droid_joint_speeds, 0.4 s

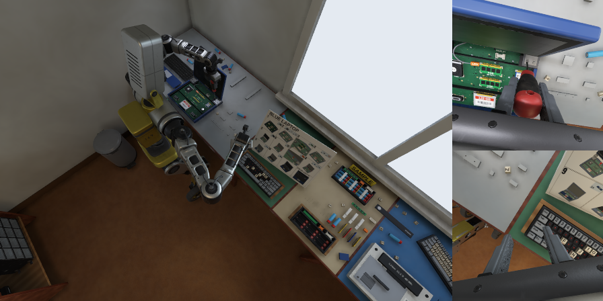R joints 72 102 -79 130 95 -69 -22, 304 -356 173, 16 20 -97, 76 -65 -1, 48. L joints 91 29 -90 98 90 -90 71, 445 90 192, 2 0 -100, 3 -100 0, 32. Torso joints 399. Base. Camera -53 -726 1268, 23 34 -91, 79 -61 -2

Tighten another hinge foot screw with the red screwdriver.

[0.00, 0.00, 0.00, 0.00, 0.00, 0.00, 0.00, 0.57, -0.04, -0.01, -0.01, -0.01, -0.04, 0.00, 1.22, 0.73, 0.001, 0.000, 0.000, 0.000]
